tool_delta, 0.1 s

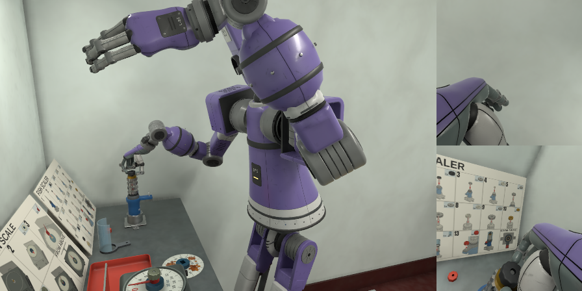R -366 434 1273, -8 98 -17, -92 -1 39, 23, tips 17 20 107, 16 72 108, 6 44 69, -10 41 61. L -166 -28 577, -69 40 60, 64 -3 76, 96, tips 15 12 123, 21 -106 124, 4 -106 125, -13 -107 122. Base. Camera 648, 0 24 97, 100 1 0

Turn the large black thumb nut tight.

R501493500501495495499t500501500i500500500m500500504r500500504 L500500500 B500500500
